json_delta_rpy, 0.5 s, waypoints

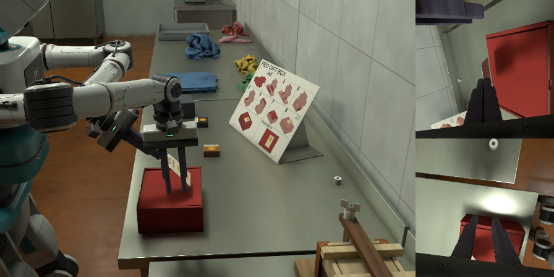R 503 -236 162, 7 -1 -100, -99 8 -7, 28. L 472 -100 186, 78 -6 -62, -62 5 -79, 0. Base. Camera 463 -1291 750, 10 91 -40, 99 -12 -1

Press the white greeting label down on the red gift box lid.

{"right": {"position": {"x": 1.7, "y": 30.2, "z": -5.7}, "rotation": {"roll": 0.3, "pitch": 0.4, "yaw": 0.0}}, "left": {"position": {"x": -9.8, "y": 0.6, "z": -41.4}}, "base": {"forward": 0.2, "left": 0.0, "turn_left": 0.0}}
